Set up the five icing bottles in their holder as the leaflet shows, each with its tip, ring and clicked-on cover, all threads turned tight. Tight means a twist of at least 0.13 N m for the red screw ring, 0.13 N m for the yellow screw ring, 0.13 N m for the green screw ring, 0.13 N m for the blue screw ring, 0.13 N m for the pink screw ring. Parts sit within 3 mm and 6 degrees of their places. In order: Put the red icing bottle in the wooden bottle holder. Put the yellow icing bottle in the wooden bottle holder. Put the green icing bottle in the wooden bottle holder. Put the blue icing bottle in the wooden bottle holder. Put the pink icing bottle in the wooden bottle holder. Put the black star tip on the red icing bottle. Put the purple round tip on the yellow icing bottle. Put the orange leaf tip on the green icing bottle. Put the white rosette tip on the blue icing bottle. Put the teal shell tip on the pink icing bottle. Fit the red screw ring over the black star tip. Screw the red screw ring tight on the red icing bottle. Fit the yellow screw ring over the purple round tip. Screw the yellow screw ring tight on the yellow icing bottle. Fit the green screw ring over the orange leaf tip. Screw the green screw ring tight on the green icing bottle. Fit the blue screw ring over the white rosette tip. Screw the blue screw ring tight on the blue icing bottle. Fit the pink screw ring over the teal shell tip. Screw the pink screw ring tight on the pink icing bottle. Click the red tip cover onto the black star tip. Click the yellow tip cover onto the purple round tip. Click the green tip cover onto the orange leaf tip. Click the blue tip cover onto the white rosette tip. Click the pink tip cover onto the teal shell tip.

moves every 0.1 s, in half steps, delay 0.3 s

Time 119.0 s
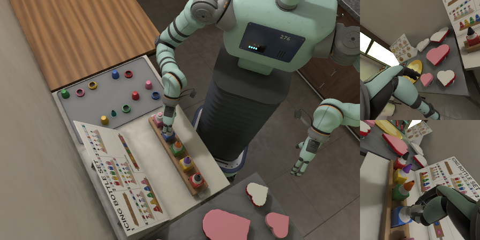C564 R505751367499600501477501403016t513526604i517554605m503554605e499734456 L614723327500600500530500595081t513510603i518411604m503410605e694660346

R500510502
R500504502
hold
hold
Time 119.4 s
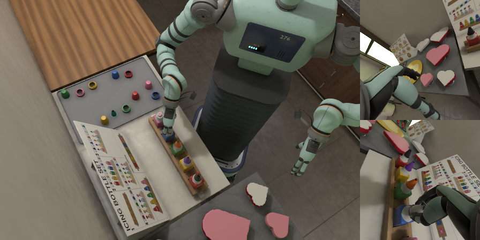C564 R505754367500600503477503403016t513526604i517554605m503554605e499735457 L614723327500600500530500595081t513510603i518411604m503410605e694660346

Rt501505499i500497499m500498499
Rt499500500i500500501m500499500
Rt500499500i500501500m500501500
Rt500499500i500502500m500502500
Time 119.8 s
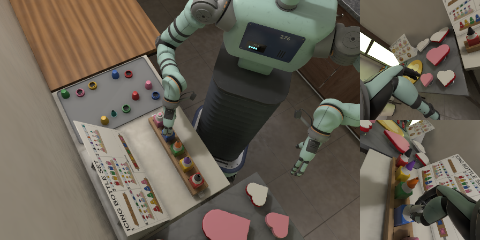C564 R505755367500600503477503403016t513526604i517554605m503554605e499735457 L614723327500600500530500595081t513510603i518411604m503410605e694660346

Rt500498500m500503500
Rt500498500i500503500m500503500
Rt500492500i500508500m500508500
Rt500492500i500507500
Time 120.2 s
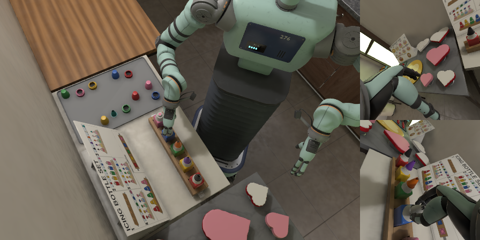C564 R505755367500600503477502403019t513524604i517556605m503555605e499735457 L614723327500600500530500595081t513510603i518411604m503410605e694660346

hold
hold
Rt500498500i500501500
hold
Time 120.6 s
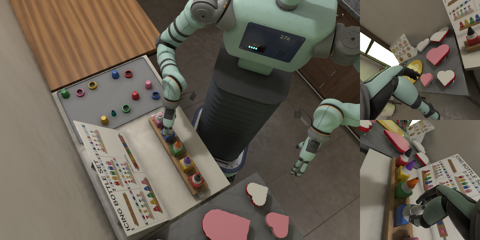C564 R505755367500600503477503403032t513518604i518563605m503562605e499735457 L614723327500600500530500595081t513510603i518411604m503410605e694660346

R500484502
R500458502
R494446504500498500500
R483452511498496500500
R461472518498492500500
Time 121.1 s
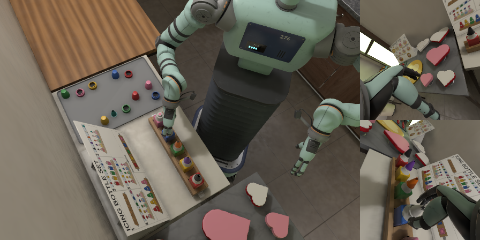C564 R505754367500600503477502403037t512514604i518564605m503564605e499735457 L614723327500600500530500595081t513510603i518411604m503410605e694660346

R440500528500488500500
R426520537500486498500e484472559
R418528539498484498500e492474561
R414532539498484500500e491474555
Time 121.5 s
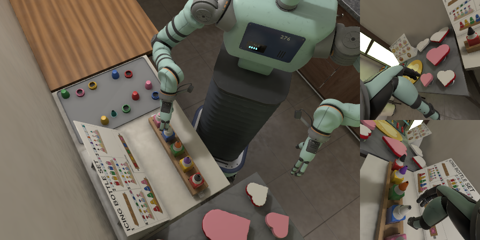C564 R501745369499600502481501402037t512514604i518565605m503564605e494732457 L615723327500600500530500595081t513510603i518411604m503410605e694660346

R414534539500484502500e491476543
R414534539500484502500e490478533
R416532541498484500500e489480525
R416532541498484500500e489482515
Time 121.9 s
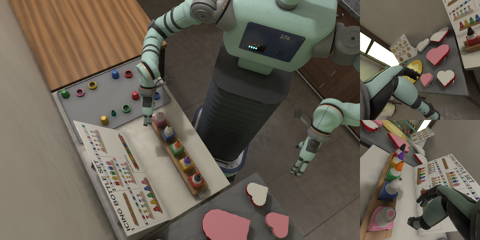C564 R486750376501600501491501400037t512514604i518565605m503564605e490725470 L614723327500600500530500595081t513510603i518411604m503410605e694660346

R416532539500484502500e486486503
R418532539500484502500e486490493
R422532537500484502500e483492485
R436530530500488502500e487496481
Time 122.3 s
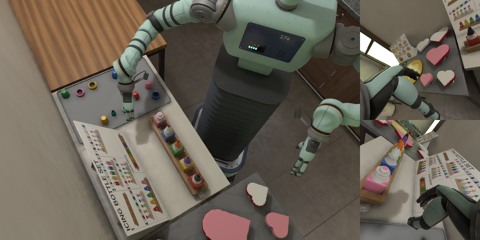C564 R464759385501600500505500400037t512514604i518565605m503564605e488721475 L614723327500600500530500595081t513510603i518411604m503410605e694660346

R459530521500492502500
R479520511500494502500
hold
hold
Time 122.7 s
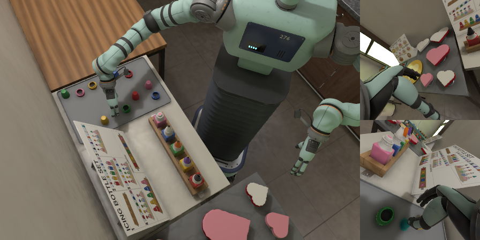C564 R447767393501600500517500401037t512514604i518565605m503564605e485719472 L614723327500600500530500595081t513510603i518411604m503410605e694660346

R502496502
hold
hold
hold
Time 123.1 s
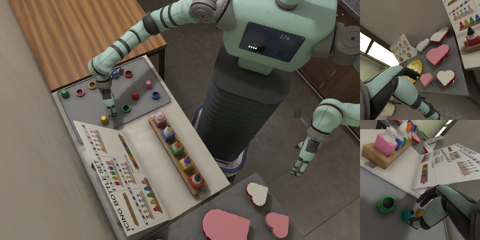C564 R444770394500600500519500402037t512514604i518565605m503564605e484719471 L614723327500600500530500595081t513510603i518411604m503410605e694660346

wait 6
R502512502
R500528502
R500534502
R502534502
R502524502
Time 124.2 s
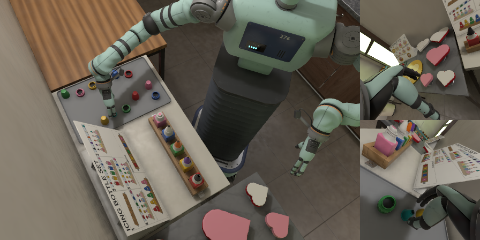C564 R444771394500600500519500402037t512514604i518565605m503564605e485720470 L614723327500600500530500595081t513510603i518411604m503410605e694660346

R502510500
R502502502
hold
hold
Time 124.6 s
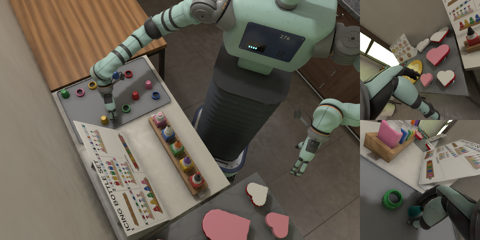C564 R444779394500600500519500402037t512514604i518565605m503564605e487723468 L614723327500600500530500595081t513510603i518411604m503410605e694660346

hold
Rt500506500i500495500m500495500
Rt500511500i500489500m500489500
Rt500512500i500488500m500489500
Rt500503500i500498500m500499500
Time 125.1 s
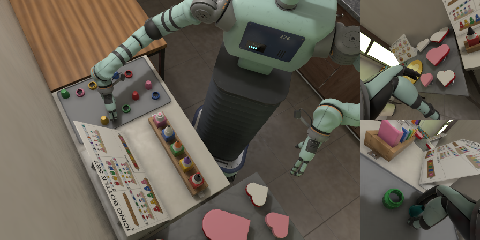C564 R444779394500600500519500402037t512514604i518564605m503564605e487723468 L614723327500600500530500595081t513510603i518411604m503410605e694660346

Ri500498500m500499500
Rt500502499i500497499m501498499
Rt501506498i500494498m501496499
Rt501511497i500492498m500496499
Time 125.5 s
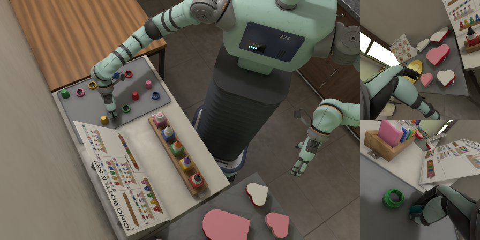C564 R444779394500600500519500402020t512523605i518556606m503556605e487723468 L614723327500600500530500595081t513510603i518411604m503410605e694660346

R502482500t501508498i500495499
R502456500t500506499i500496499m500498499
R512440499500502500500
R530438496500506500500
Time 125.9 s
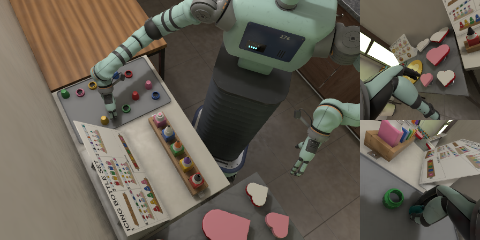C564 R444779394500600500519500402016t513524604i518553605m503554605e487723468 L614723327500600500530500595081t513510603i518411604m503410605e694660346

R552442491500510500500t501508498e508492534
R573450486500514498500t501509498i499495499m500497500e520500533
R585454483500516498500m500497499e522502531
R589456483498516500500t501510497i499493498m500496499e522504525
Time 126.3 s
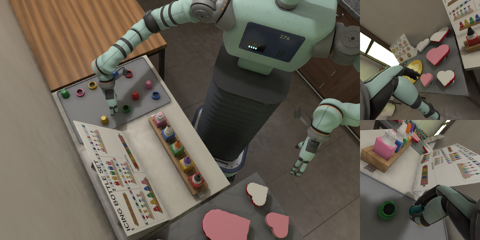C564 R448767393499600501516501401016t512524604i518552605m504554605e485719473 L614723327500600500530500595081t513510603i518411604m503410605e694660346

R591458482498518498500m500495499e521508517
R589456481500518498500e516510507
R589458481500516498500e514514497
R589460483500516498500e513518487
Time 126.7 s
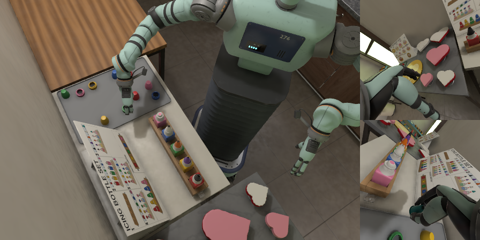C564 R467757389499600500503500400015t513525604i517553605m503553605e490719479 L614723327500600500530500595081t513510603i518411604m503410605e694660346

R581466483500516498500e513520481
R567476486500514500500e513522479
R550494491500508500500
R530516496500504498500
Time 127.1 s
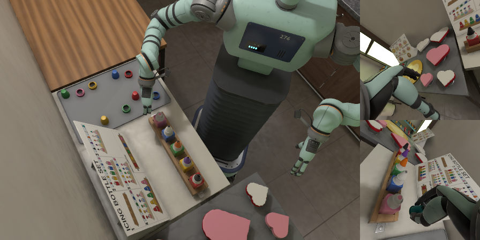C564 R486749385500600500490500401015t513525604i517552605m503553605e493723479 L614723327500600500530500595081t513510603i518411604m503410605e694660346

R514520499
hold
hold
hold
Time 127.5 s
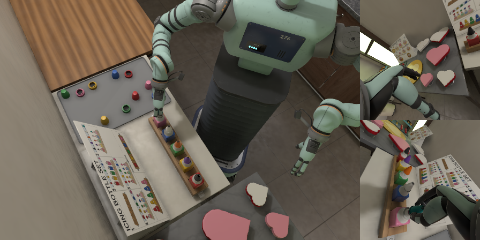C564 R496750383500600500484500401015t513525604i517552605m503553605e497727476 L614723327500600500530500595081t513510603i518411604m503410605e694660346

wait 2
R498498500t499509498i500493498m501496498
hold
R500498502
hold
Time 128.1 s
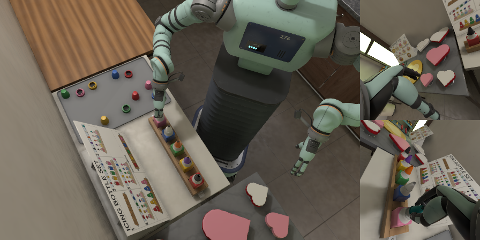C564 R496750383500600500484500401015t513525604i517552605m503553605e498728476 L614723327500600500530500595081t513510603i518411604m503410605e694660346

hold
Rt501511497i500495498
hold
hold
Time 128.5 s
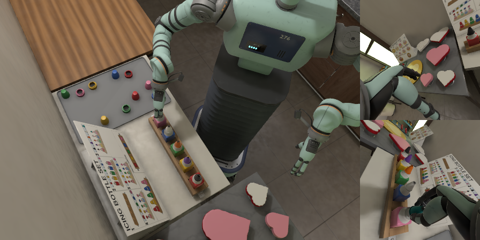C564 R496751383500600500484500401015t512524604i518551605m504553605e498728476 L614723327500600500530500595081t513510603i518411604m503410605e694660346

R502500500
R504506500
R504512500
R502514502
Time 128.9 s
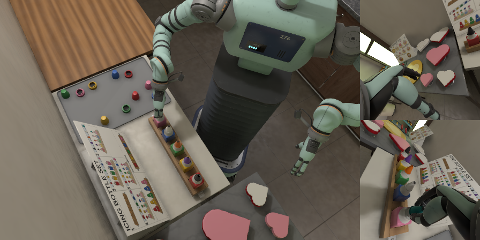C564 R496751383500600500484500401015t512524604i518551605m504553605e498728476 L614723327500600500530500595081t513510603i518411604m503410605e694660346

R500512502
R500508502
R500504502t502511497i500495499
hold
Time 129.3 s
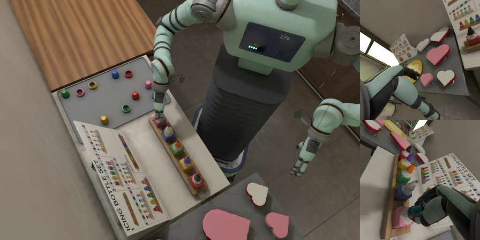C564 R496753382500600500484500401015t512524604i518552605m504553605e500728476 L614723327500600500530500595081t513510603i518411604m503410605e694660346

hold
Rt502508498i499496499m500497499
Rt500502500i500499500m500499500
Rt500499500i500501500m500501500
Rt500499500i500501500m500501500
Rt500498500i500502500m500502500
Rt500498500i500502500m500503500
Rt500494500i500507500m500507500
Rt500489500i500512500m500513500
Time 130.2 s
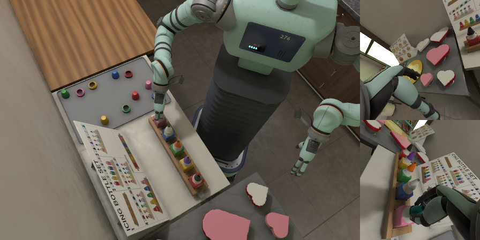C564 R496755383500600500484500401019t512522604i518553605m504554605e500729476 L614723327500600500530500595081t513510603i518411604m503410605e694660346

Rt500489500i500513500m500513500
Rm500508500
Rt501496500
Ri499502500
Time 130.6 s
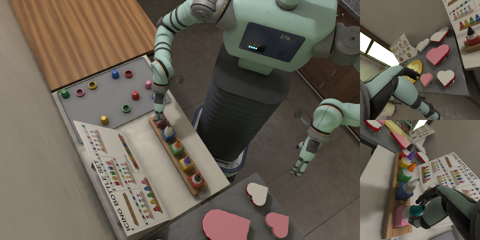C564 R496755383500600500484500401036t512515604i518563605m504564605e500729477 L614723327500600500530500595081t513510603i518411604m503410605e694660346

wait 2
R500494502
R496474502
R488458505500498500500
R471470514500490500500e473476512
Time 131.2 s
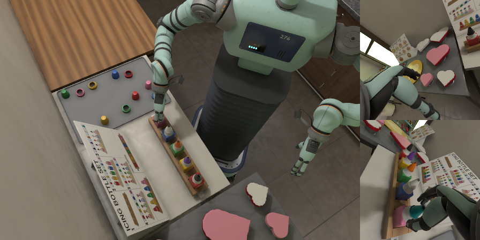C564 R496755383500600500484500401047t513509604i517569605m504569605e500729476 L614723327500600500530500595081t513510603i518411604m503410605e694660346

R451490523500484500500e475468526
R432506534500480500500e476462536
R420516543500476500500e480460539
R417520549498474500500e484460537
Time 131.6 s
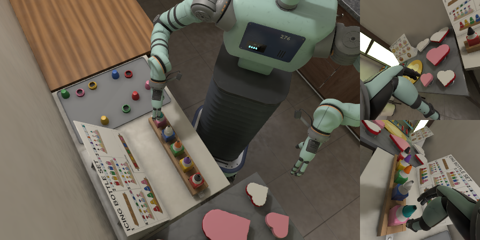C564 R493749384500600500487500401047t513509604i517569605m504569605e496725477 L614723327500600500530500595081t513510603i518411604m503410605e694660346

R419522555498474500500e490464531
R426522565500474502500e494470526
R434522570500472502500e497476522
R443522578500472502500e501482520
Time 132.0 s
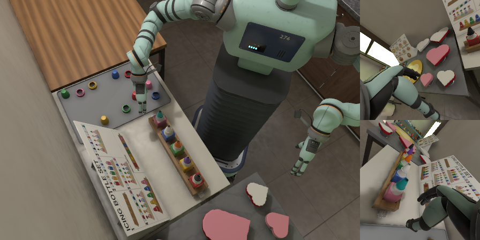C564 R476753392501600500505500400047t513509604i517569605m504569605e491717485 L614723327500600500530500595081t513510603i518411604m503410605e694660346

R451522583502472502500e503482522
R463522588502472502500e507484522
R473522592500474500500e511486523
R486522595500474500500e516488525
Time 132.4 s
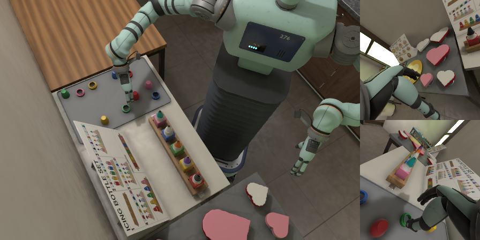C564 R461758408500600499526499403047t513509604i517569605m504569605e491711491 L614723327500600500530500595081t513510603i518411604m503410605e694660346

R496522596502472502500e518488525
R504522592502472502500e517488523
R511522585502476500500e517490521
R512524563502482500500e515498513
